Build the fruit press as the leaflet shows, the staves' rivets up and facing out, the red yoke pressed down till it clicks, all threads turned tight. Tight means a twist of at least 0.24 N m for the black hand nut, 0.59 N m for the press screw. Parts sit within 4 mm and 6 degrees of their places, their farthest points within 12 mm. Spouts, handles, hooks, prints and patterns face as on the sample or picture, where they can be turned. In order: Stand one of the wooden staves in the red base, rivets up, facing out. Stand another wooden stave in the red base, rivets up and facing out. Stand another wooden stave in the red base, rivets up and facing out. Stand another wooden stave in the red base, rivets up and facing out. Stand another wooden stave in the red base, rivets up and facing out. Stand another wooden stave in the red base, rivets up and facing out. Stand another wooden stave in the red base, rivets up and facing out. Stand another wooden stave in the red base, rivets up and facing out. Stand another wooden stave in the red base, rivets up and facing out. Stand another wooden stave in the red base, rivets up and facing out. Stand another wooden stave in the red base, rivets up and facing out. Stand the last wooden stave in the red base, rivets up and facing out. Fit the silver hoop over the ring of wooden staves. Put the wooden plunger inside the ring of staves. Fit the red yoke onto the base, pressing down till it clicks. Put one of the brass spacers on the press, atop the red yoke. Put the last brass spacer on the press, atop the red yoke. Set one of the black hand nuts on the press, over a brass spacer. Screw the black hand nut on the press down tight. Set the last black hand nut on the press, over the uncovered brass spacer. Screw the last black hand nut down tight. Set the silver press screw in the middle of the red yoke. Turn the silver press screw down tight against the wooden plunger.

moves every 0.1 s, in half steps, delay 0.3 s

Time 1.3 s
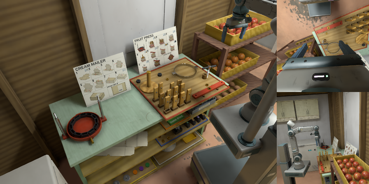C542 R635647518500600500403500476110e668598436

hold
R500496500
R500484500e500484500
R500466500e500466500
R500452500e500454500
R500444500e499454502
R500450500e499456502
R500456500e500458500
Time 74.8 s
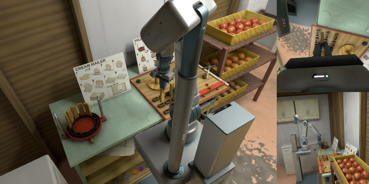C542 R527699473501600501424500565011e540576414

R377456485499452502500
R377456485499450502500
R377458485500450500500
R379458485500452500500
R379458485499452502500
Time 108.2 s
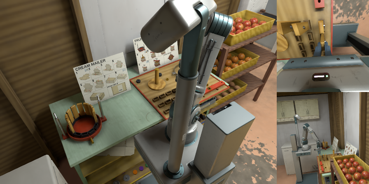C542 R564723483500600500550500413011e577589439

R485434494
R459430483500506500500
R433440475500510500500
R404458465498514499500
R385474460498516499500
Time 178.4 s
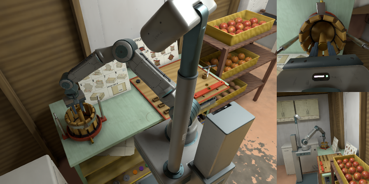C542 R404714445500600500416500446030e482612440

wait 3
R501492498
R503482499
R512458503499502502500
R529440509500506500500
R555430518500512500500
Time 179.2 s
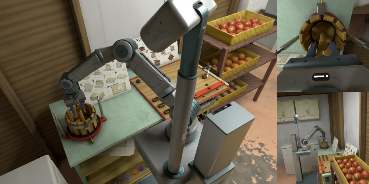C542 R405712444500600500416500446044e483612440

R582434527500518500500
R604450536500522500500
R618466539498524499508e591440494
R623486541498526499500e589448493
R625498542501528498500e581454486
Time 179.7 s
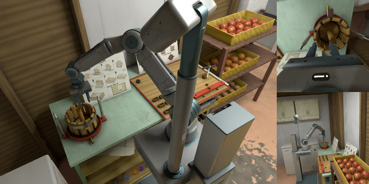C542 R418698449499600501411499455044e494600438

R626510540501528498500
R626518540499528497500
R625526542498526499500
R623530541500526500500
R624530540500526500500
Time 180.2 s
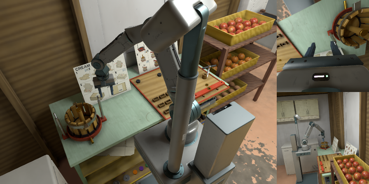C542 R453697461500600500402500480052e519585434

R624530540501528498500
R623530541501526498500
R622532541501526498500
R622532541500526500500
R623530541500528500500
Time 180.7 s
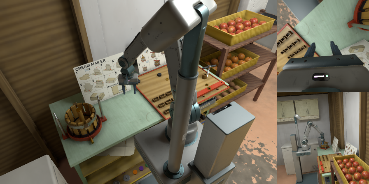C542 R486705471500600500400500503052e531581432

R623530541500528500500e542506524
R622530539499526497500e544510529
R622532539499526497500
R622530541501526498500
R622530541500526500500
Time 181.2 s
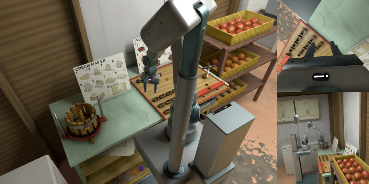C542 R518713482500600500404500527052e542582436

R623530541500526500500
R623530543501528498500
R623530541501528498500
R622530541503526499500
R623532541502526501500
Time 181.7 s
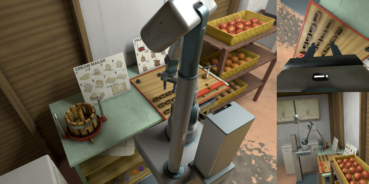C542 R550721493500600500413500550052e555587446

R623532543500526500500e571540533
R623530541501526498500
R623530541501526498500
R622530541501528498500
R621532543500528500500
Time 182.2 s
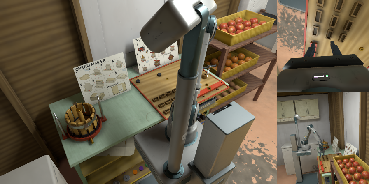C542 R582729503500600500427500569052e572597455

R620530540500526500500
R604526536503522499500
R584520528503518499500
R551512518501510498500
R527506509500506500500
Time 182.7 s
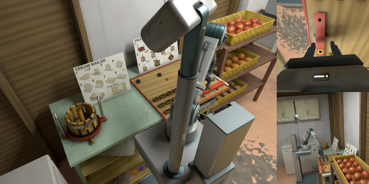C542 R613737514500600500445500584052e587611462

hold
hold
hold
hold
hold
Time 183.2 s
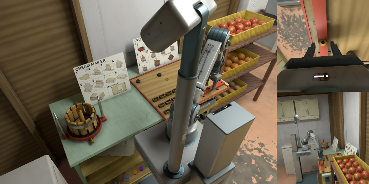C542 R620739516500600500450500587052e590616463

R500506500501500498500
R500516500
R500530500503498499500e513518505
R502540501e517524507
R500534500
R499520502
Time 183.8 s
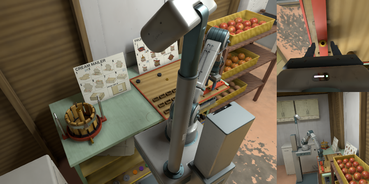C542 R620742516501600501450500586052e591617464

R500508500
hold
hold
R500500500500500500460
R500500500500500500460
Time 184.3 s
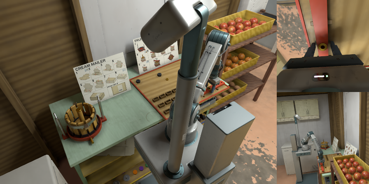C542 R620747516501600502449499586052e593620465

R500500500500500500464
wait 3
R500492500
R498480499
R494452500
R486426497
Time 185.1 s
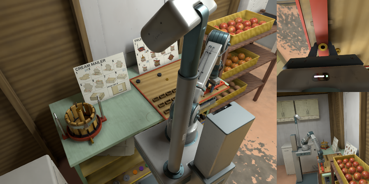C542 R620747516501600502449499586035e593620465

R466410488
R439418480
R409438469
R388458461
R378466459
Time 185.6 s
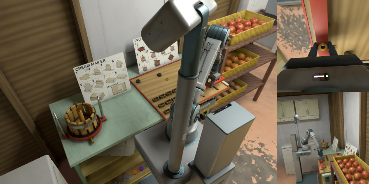C542 R616733515501600502449499586035e588611461

R377468459
R377468457e435456469
R377470457e438458466
R377468457e437464464
R377468459
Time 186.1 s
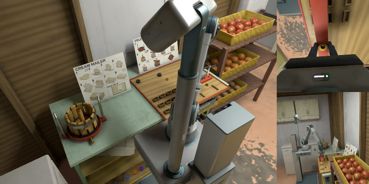C542 R583723504501600502450499586035e567593452

R377468459
R377470459
R377470459
R378468459
R378468459
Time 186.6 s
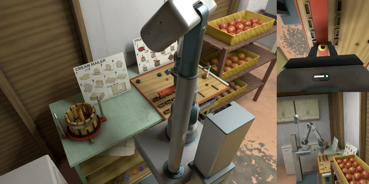C542 R551716493501600502450499586035e550584442

R378470459
R377470459497500501500
R378468461
R378468461
R378468461
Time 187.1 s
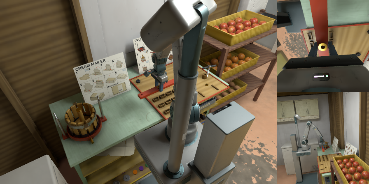C542 R519709482501600501450499587035e537580431

R376468460
R376468460
R376470460
R376468460
R378468461e459512505
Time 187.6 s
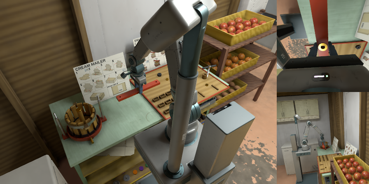C542 R487702472501600501450500587035e528580426

R378468461e456516508
R378470461e449520508
R377470459e444524505
R377472459
R377474459
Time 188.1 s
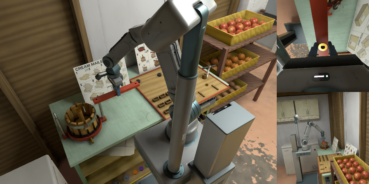C542 R455696461501600501450500587035e516583426

R377474459
R377476459
R386484462
R397496467
R424512476
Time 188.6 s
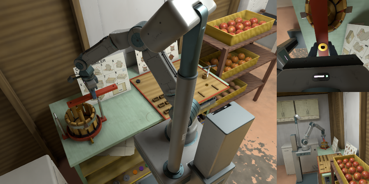C542 R422690450501600501450500587035e498592427

R450524484
R479522494
R494512500
hold
hold
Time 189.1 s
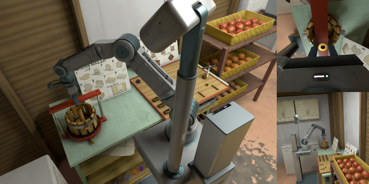C542 R405694444501600501450500587035e485602426

hold
R503494499
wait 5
R504492502
hold
R503492499
hold
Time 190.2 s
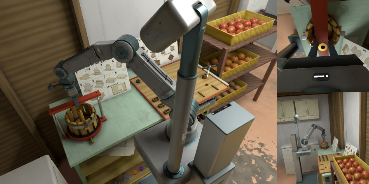C542 R405696444501600501450500586035e484603427

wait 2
R502494501
R501496498
R501500498
R503502499
R502504501
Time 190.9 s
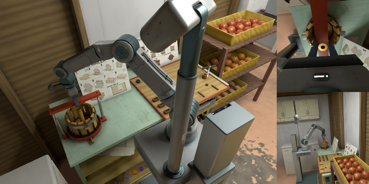C542 R405696444500600501450500586035e484603427

R502504501
R502506501
R502506501
R502504501
R501504498
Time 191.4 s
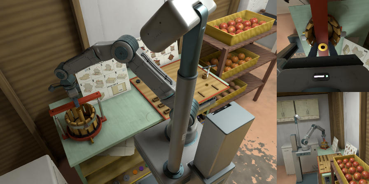C542 R405699444501600501450500586035e484603427

R501504498
R503504499
R502504501e500502506
R502504501e500504506
R502504501e498504504
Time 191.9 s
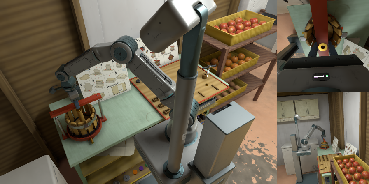C542 R405702444501600501450500586035e483604427

R501504498e497502501
R501504498e497502501
R501504498e497502501
R503506499
R502504501
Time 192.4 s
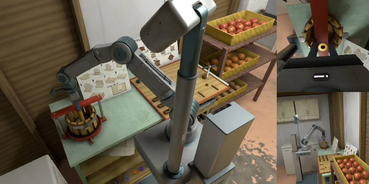C542 R405704444500600501450500586035e482605428

R502504501
R500502500
hold
hold
hold
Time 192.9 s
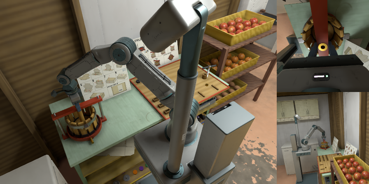C542 R405707444501600501450500586035e481607429

R500502500
R500510500
R501516498500500500500
R503524499
R503530499
R503534499
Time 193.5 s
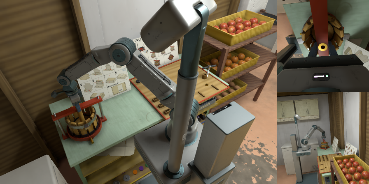C542 R405708444500600501450499586035e480607428

hold
hold
R500520500
R500510500
R501502498
R501496498
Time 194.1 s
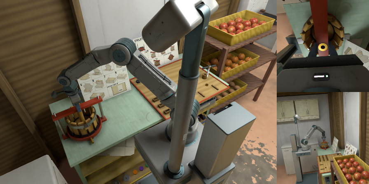C542 R405708444500600501450499586035e480607428

R501492498
R501490498
hold
hold
hold
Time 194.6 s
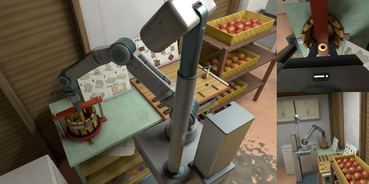C542 R405708444501600501450499586035e481607428

R501494498
R501502498499500502515
hold
hold
hold
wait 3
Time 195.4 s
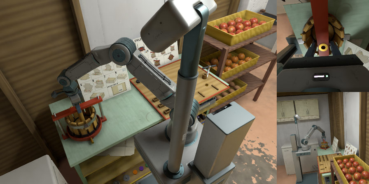C542 R405708444500600501450499586050e481607428

hold
R499502502
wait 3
R502492501
R502480501
R505454504
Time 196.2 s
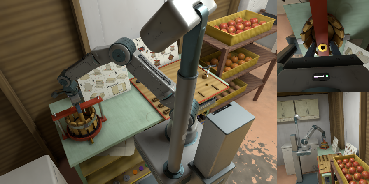C542 R405709444500600501450499586050e481607428

R511434509500498500500
R533434524500494500500
R558448543500488500490
R582474564501484498500e565462526
R597494574500480500500
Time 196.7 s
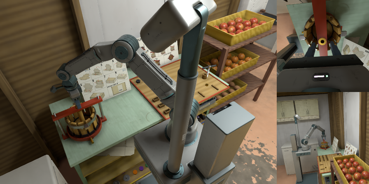C542 R408697447500600501448499585050e486601428

R605508581498478499500
R607514582498478499500
R605524581501480498500
R604532579501480498500
R602538578500480500500
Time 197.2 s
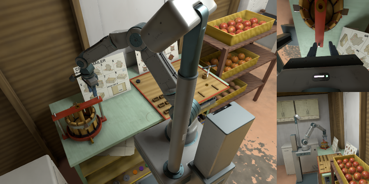C542 R432695466500600501434499575040e503593435

R602542578500480500500e547502543
R601544580500478500500
R602544578500478500500
R602544578500480500500
R602544578500480500500
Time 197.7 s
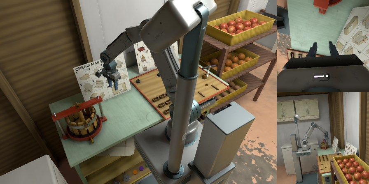C542 R456704484500600501423499563040e513591442

R600544579500480500500
R600544577501480498500
R602544578501480498500e554532554
R602544578500478500500e559536556
R601544580500478500500e560540555
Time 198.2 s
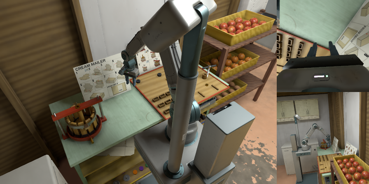C542 R485717507500600500411499546040e527597457

R600542579500480500500e558544549
R600542577500480500500e560548548
R602544578500480500500e561552546
R602544578500480500500e562558544
R600544579501480498500e561564540
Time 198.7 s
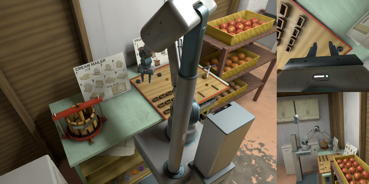C542 R512728527500600500404500528040e543608471

R600542579503480499500e559568537
R598542577500480500500
R588538566500482500500
R569530554502486501500
R542518534503490499500
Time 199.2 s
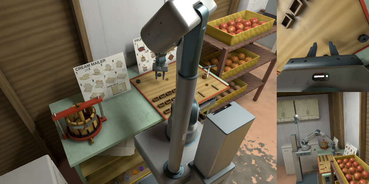C542 R538739547500600499401500511040e558625481

R521508517
R506504507
R501500503500500500500
R500500500
hold
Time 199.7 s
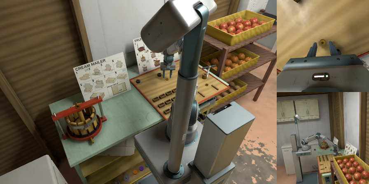C542 R549744555500600500400500503040e563634485

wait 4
R498498499
hold
hold
hold
R500504500
R500510500
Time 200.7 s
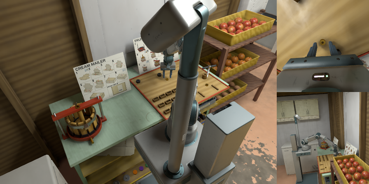C542 R549744555500600500400500503040e563634485

R500520500502498501500
R500526500
R500522500
R500514500
hold
hold
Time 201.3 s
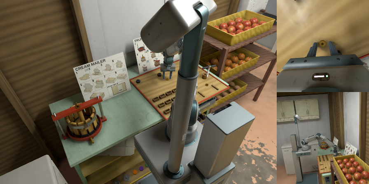C542 R549748555500600501400500502040e563637486

hold
R500500500500500500460
hold
hold
hold
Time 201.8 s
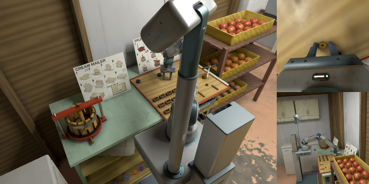C542 R549749555500600501400500502037e563637486

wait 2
R500492500
R500480500
R496454498
R489434491
R469422476
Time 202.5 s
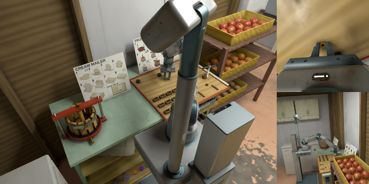C542 R549748555500600501400500502021e563636485

R449426460e482432471
R424440443e472432467
R409456431e462436467
R399466425498498499500e451440467
R397466424e447444466
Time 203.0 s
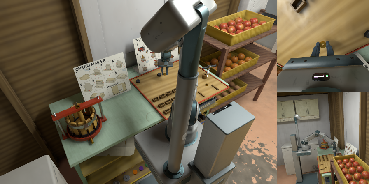C542 R539730548500600501400500502021e560620478

R398466422e448450464
R398466422e449454462
R397466424e449460462
R397466424e448464464
R397466424e450466463
